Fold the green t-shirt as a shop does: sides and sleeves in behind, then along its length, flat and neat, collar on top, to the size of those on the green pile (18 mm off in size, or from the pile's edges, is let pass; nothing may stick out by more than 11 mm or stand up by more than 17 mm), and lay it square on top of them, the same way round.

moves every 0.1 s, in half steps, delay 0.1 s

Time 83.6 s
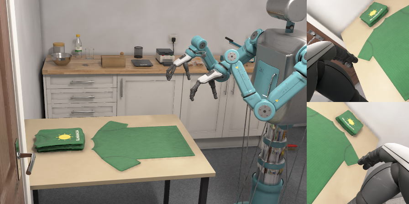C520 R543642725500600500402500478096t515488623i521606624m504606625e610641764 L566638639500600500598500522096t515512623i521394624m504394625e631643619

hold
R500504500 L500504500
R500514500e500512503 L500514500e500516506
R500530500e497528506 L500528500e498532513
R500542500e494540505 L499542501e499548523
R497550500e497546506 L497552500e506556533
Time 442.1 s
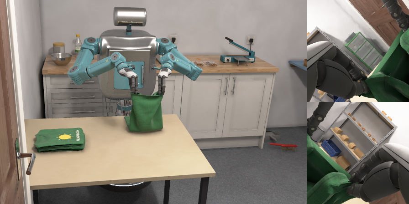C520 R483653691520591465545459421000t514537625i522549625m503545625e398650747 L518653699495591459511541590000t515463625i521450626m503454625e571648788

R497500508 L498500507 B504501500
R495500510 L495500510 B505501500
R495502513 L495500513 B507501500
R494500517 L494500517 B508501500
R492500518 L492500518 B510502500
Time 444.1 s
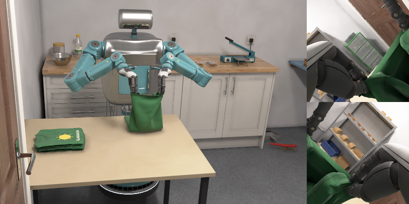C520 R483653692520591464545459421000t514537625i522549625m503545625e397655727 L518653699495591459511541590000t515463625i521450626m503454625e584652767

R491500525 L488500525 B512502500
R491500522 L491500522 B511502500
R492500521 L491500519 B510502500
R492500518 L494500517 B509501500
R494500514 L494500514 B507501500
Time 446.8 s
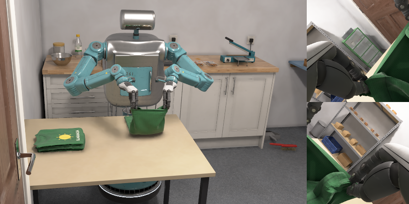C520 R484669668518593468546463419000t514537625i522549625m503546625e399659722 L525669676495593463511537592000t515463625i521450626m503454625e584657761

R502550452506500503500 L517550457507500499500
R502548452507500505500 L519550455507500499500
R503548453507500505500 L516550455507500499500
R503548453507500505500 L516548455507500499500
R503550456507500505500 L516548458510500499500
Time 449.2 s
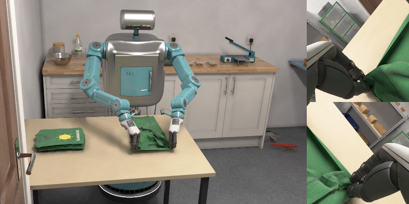C520 R487708640508599487549485414000t514537625i522549625m503546625e421659719 L534708649498599485513516598000t515463625i521450626m503454625e564658748

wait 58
R496500498 L506500500
R492500497 L511500498
R488500492 L517500498
R486502491 L521500499
R483502491 L523502501
R482502492 L525504501
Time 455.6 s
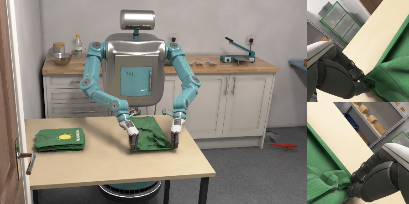C520 R486708639508599487549485414000t514537625i522549625m503546625e420659719 L537708649498599484513516598000t515463625i521450626m503454625e565657748

R485502492 L523502501
R490500495 L517500501
R494500497
L506500500
hold
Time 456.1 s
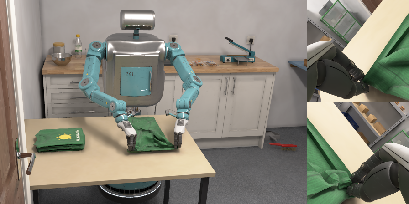C520 R484709638508599487549485414000t514537625i522549625m503546625e419659718 L540709649498599484512516598000t514463625i521450626m504460622e566657749

hold
R497500497 L503500500m501502499
R496500496t503519493i498491496m501499498 L503502500t503481492i499511495m500495501
R496502496t501500498i500510501m501514500 L503502497t501500498i500493500m499477506
R496502496t501487499i500520500m500524501 L503502497t500514500i500482500m499474503
R496502496t501483500i500521500m501518500 L504502496t500519501i499482500m499475502
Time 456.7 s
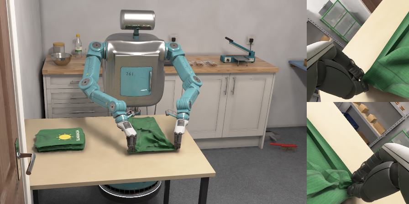C520 R483709637508599487549485414001t514538624i521554626m503554625e420659718 L541709649498599485512516598000t515461623i521445626m505447626e566657749

R500500497i500516499m501514500 Li500485499m500487499
R501502499t500494501i500506500m501506500 L500500497t500506500i500494500
R501500499 L500500497i500498500
R499492499499500499500 L501492499
R499484499 L501484501497500500500
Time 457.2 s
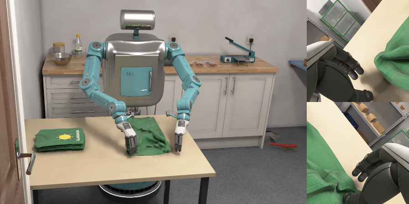C520 R483709636507599487549485414035t515522625i521572625m504572625e420658718 L541709648498599485512515598035t515478625i521428626m504428625e565657748

R497476500497500497500 L504474502496500501500e520492504
R496468501496500498500 L503470503496500501500
R494462505496500498500e475490496 L503462506
R493460507e472488496 L501460510497500500500
R492460512499500499500 L504458513497500500500
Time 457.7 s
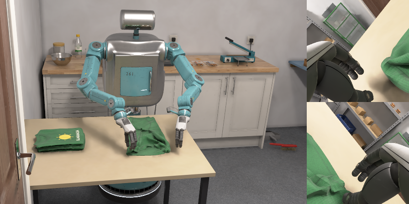C520 R482702637509598484549481415035t515522625i521572626m504572625e415657718 L542702649498598482512518597035t515478625i521428626m504428625e571655750

R492464512 L502464517
R494468514499500499500 L501470516
R494476514 L499476514
R497488508 L501486507
R499496501 L500494503499500501500
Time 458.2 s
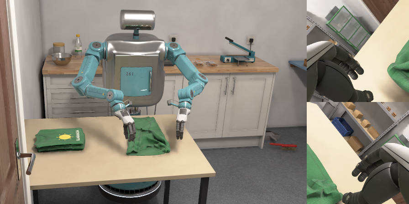C520 R480694640510598483549480415035t515522625i521572626m504572625e409656718 L542693652498598481512520597035t515478625i521428626m504428625e576654752

L500500500
hold
hold
R500498500 L500498500
Re497504497 Le504502496
R500496500e495510491 Le509508495
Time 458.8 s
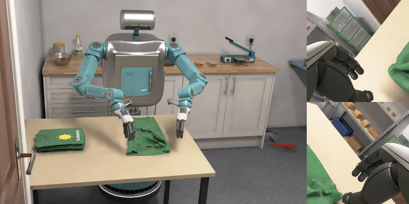C520 R480693640510598483549480415035t515522625i521572626m504572625e409656718 L542693653497598480512520597035t515478625i521428626m504428625e576654752

Re492518488 L500500500e512518492
Re491524487 Le513522491
Re492528486 Le515526489
Re492528483 Le515528489
Re492528483 Le513528488
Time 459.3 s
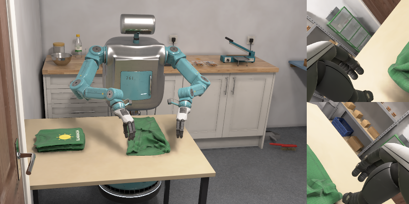C520 R480693640510598483549480415035t515522625i521572626m504572625e407662714 L542693653497598480512520597035t515478625i521428626m504428625e580660750

R500500500e494528484 Le513526488
Re495524486 L500500500e510524488
R500502500e496520487 Le509520489
Re499514490 L500502500e506514492
Le503508494
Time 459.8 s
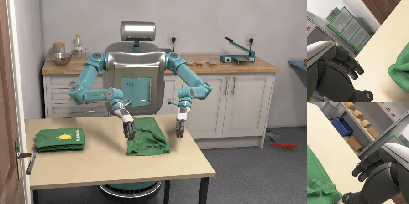C520 R480693640510598483549480415035t515522625i521572626m504572625e406668711 L542693653497598480512520597035t515478625i521428626m504428625e582666748

hold
L500500500
hold
hold
R504504502500494503500 L493506498500506497500
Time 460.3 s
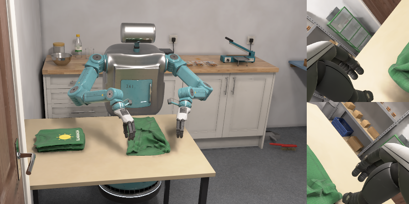C520 R480693640510598483549480415035t515522625i521572626m504572625e406669710 L542693653497598480512520597035t515478625i521428626m504428625e583666748

R510506505500488506500 L486508497502512496500
R511510506498482507500 L482508495502518493500
R512512508498480507500 L480510494503520492500
R515512508498478510500 L475512493503524492500
R518512511498474510500 L472512493502526490500
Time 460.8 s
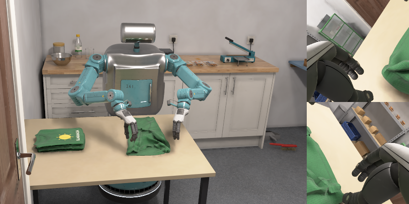C520 R483696642506598483562483424035t515522625i521572626m504572625e407668710 L538696651500598482529517594035t515478625i521428626m504428625e580665745

R518512511498474510500 L472512493502526490500
R517512509498474510500 L472512493502526490500
R517512509498474510500 L475512493502524490500
R515512508500476508500 L478512493503522492500
R512510508498482507500 L480508494502518493500
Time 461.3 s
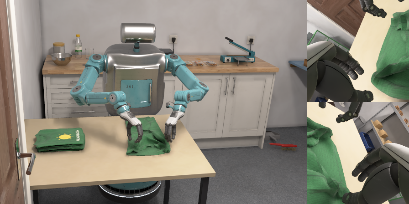C520 R487699644502598483579488440035t515522625i521572626m504572625e410667709 L531699650505598483550512586035t515478625i521428626m504428625e575664741

R510506505500486506500 L483506497500516494500
R506504503500492503500 L490504498
L497502500501504499500
hold
R500500500500500500500
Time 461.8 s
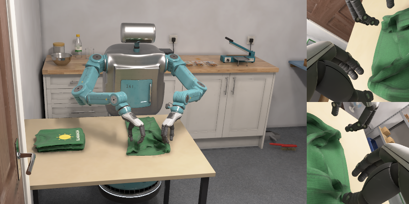C520 R488700645500598482583490446035t515522625i521572626m504572625e411666708 L529699649507598483557510582035t515478625i521428626m504428625e572663740

hold
L500500503499502499500t500498500i500502500m500501500
L498502507499506496500t501492499i500506499m500502500
L498504510499512493500t500497500i500504500
L498504513499516490500t500496499i500504499
L498506513499518490500t501488497i500508498m500505499
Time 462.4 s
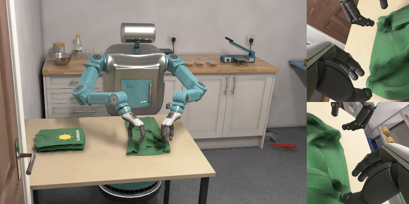C520 R488700645500598482583490446035t515522625i521572626m504572625e411666709 L529700651510598482563508577027t515473624i521433625m504430625e573663740

L498510513499520487500t500499500i500501500m500501500
L497514511499520487500t500495499i500503499m500502499
L497516508499520487500t499507501i500495501m500500501
L500518506498518489500t499505501
L500522503498514491500
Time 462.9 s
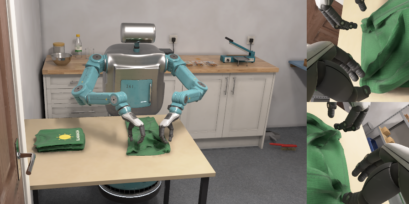C520 R488700645500598482583490446035t515522625i521572626m504572625e411666708 L528703653517596478576502565023t515471624i521434625m504433626e574664741

L500526503499508496500
L500528500
L500524500
hold
hold
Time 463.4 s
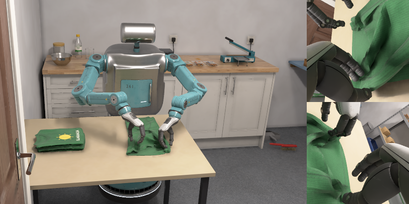C520 R488700645500598482583490446035t515522625i521572626m504572625e411666708 L528709654518595476578500562026t515473624i521433625m504433626e573666741

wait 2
Lt500497500i500502500m500504499
Lt500495500i500504500m500506499
Lt500495500i500504500m500506500
Lt500496500i500505500m500505500
Lt500496500i500505500m500505500
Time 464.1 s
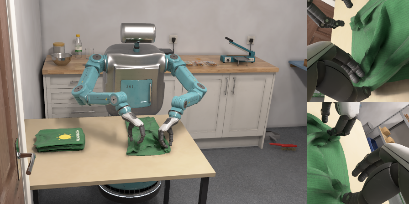C520 R488700645500598482583490446035t515522625i521572626m504572625e411666709 L528709654518595476578500562016t515469624i521436625m504439625e573666741

Lt500496500i500505500m500505500
Lt500496500i500505500m500505500
Lt500496500i500505500m500505500
Lt500496500i500505500m500505500
Lt500496500i500505500m500505500
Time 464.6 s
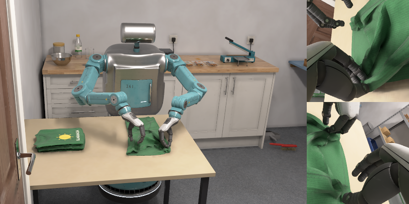C520 R488700645500598482583490446035t515522625i521572626m504572625e411666709 L528709654518595476578500562003t515463624i521444626m504446625e573666741

Lt500496500i500505500m500505500
Lt500496500i500506499m500505500
Lt500495500i500506499
Lt500494500
Lt500493499
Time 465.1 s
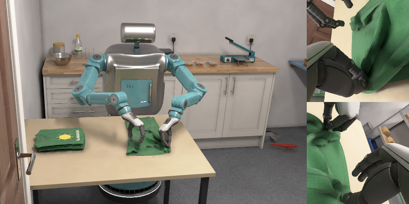C520 R488700645500598482583490446035t515522625i521572626m504572625e411666709 L528709654518595476578500562000t515460625i521449626m504452626e573666741

Lt501494498m500502499
Lt501490496i499506498m500504498
Lt501487495i499509497m500505497
hold
hold
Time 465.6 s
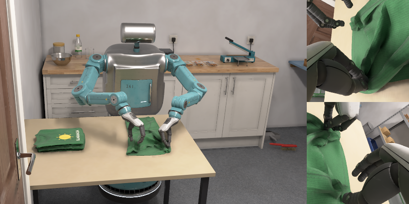C520 R488700645500598482583490446035t515522625i521572626m504572625e411666709 L528709654518595476578500562000t514458625i522451625m504453625e573666741

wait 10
R494500500500498500500 L500488500t502490497i499506498m501501499
R490500498 L500476500t501501498i500495500m500492500
R485498498500498500500 L500468500t501514500i500485501m500482500
R485498498500498500500 L500472500t500517500i500482501m500478502
R482500498500498500500 L496480498504498502500t500514500i500484500m500486500
R482500498500498500500 L493490498507494505500i500491499m500494500
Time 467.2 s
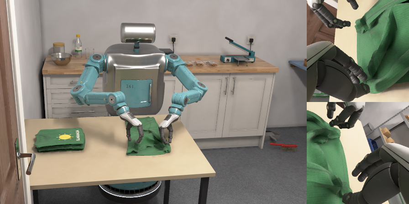C520 R485699644501598482584490447035t515522625i521572626m504572625e409666709 L528703654518596477578501562021t515471625i522436627m504434626e573663740

R480500496500496500500 L486494499508492506500
R480500496 L480494499507492507500m500499500
R482500498500498500500 L475496499505492506500e485490490
R483498499500498500500 L472498499505492506500e485490490
R485498498 L472498499505494506500
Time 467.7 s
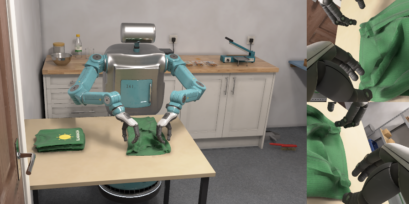C520 R481699644501598482586490449035t515522625i521572626m504572625e405666710 L524702654514598484574500567030t515475624i522431626m504431626e570661738

R487500498500498500500 L477500499506496503500
L489500500
L496500501
L500500500
R500500500
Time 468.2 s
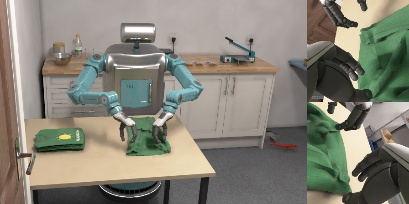C520 R478699644501598482586490450035t515522625i521572626m504572625e404666710 L520702654513598487572500569030t515475624i522431626m504431626e568661737

hold
L500502500t500502501i500498500m500498500
L499506499501500501500t500502501
L499512499t500502500
L499516499503500503500
L499520499
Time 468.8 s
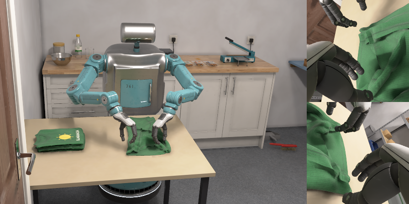C520 R478699644501598482586490450035t515522625i521572626m504572625e404666710 L519704654512599488572500569034t515478625i522429626m504429626e567662737

L499520499501500501500
L499522499501500501500
L499522499
L500520500
L500518500
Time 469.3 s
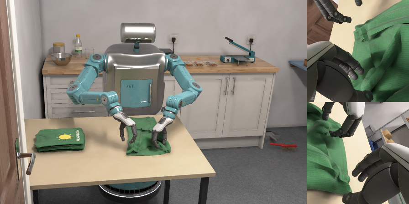C520 R478699644501598482586490450035t515522625i521572626m504572625e404666710 L519709653510599489572500569034t515478624i522429626m504429626e565664737

L500514500
L500506500
hold
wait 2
Lt500494500i499506500m500506500
hold
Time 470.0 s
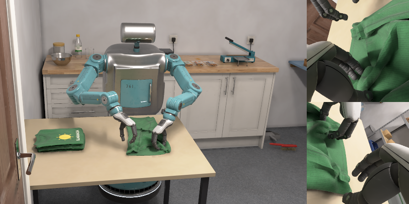C520 R478699644501598482586490450035t515522625i521572626m504572625e404666710 L519711653511599489572500569034t515478624i522429626m504429626e565665737

Li500506500m500506500
Lt500495500i500506500m500506500
Lt500496500i500506500m500506500
Lt500496500i500507500m500506500
Lt500496500i500507499m500506499
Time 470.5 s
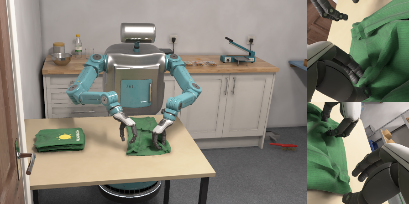C520 R478699644501598482586490450035t515522625i521572626m504572625e404666710 L519711653511599489572500569015t515469624i521439626m504439626e565665737

Lt500495500i500507499m500506499
Lt500495500i500506500m500506500
Lt500495500m500505500
Lt500495500i500505500m500506500
Lt500494500i500506499m500506500
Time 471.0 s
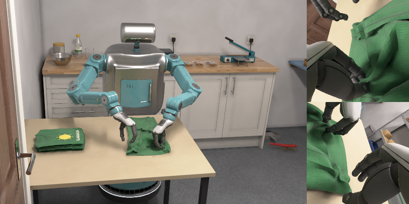C520 R478699644501598482586490450035t515522625i521572626m504572625e404666710 L519711653511599489572500569002t515464625i521447626m504447626e565665737

Lt500493499i500506498m500506499
Lt500494498i500505498m501503498
Lt501487496i499507497m501505497
Lt501481494i498510496m501506497
L501500501t501479494i498511496m500507497
hold
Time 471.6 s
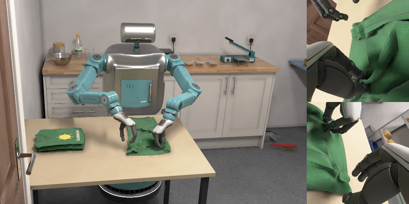C520 R478699644501598482586490450035t515522625i521572626m504572625e404666710 L519711653511599489572500569000t515465626i521450625m504451626e565665737

Lm501506497
L501502501
Lt502481493
hold
L501500501
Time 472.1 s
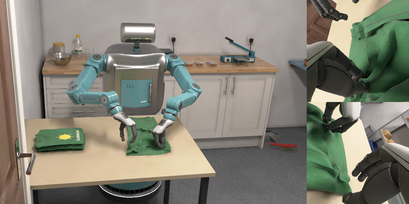C520 R478699644501598482586490450035t515522625i521572626m504572625e404666710 L519711654511599489572500569000t515463626i520449626m504451626e566665738

hold
hold
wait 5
L500490500
L500480500
L501472499
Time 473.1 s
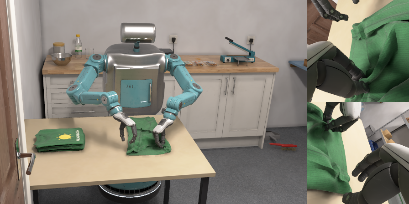C520 R478699644501598482586490450035t515522625i521572626m504572625e404666710 L519709654511599489572500569000t515463626i520449626m504451626e566664737

L500474500
L501476499497496503500
L504480496496494504500
L510482490496494504500
L515484486496494504500
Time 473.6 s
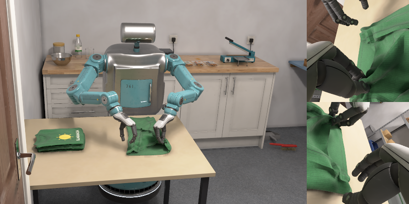C520 R478699644501598482586490450035t515522625i521572626m504572625e404666710 L520703653509599487570503571000t515463626i520449626m504451626e568663738

L519486482496494504500
L521490481496494504500
L521492478496494504500
L522496477496494504500
L521496478497496503500
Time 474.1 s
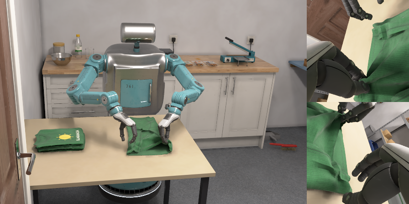C520 R478699644501598482586490450035t515522625i521572626m504572625e404666710 L525700647506599484566508575000t515463626i520449626m504451626e568662737

L516498482497496503500
L509500489
hold
hold
hold
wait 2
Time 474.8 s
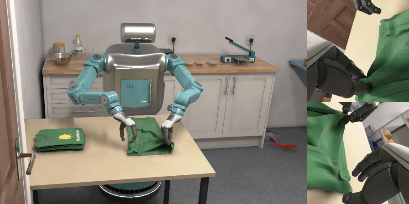C520 R478699644501598482586490450035t515522625i521572626m504572625e404666710 L528700645505598483564510576000t515463626i520449626m504451626e567661737

hold
L503506497
L503514494
L505522493
L503524492
L503526492
L503526494
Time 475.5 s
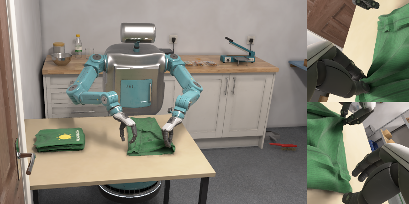C520 R478699644501598482586490450035t515522625i521572626m504572625e404666710 L528705643505598483564510576000t515463626i520449626m504451626e565663736

L503524497
L501518499
L499510499
hold
hold
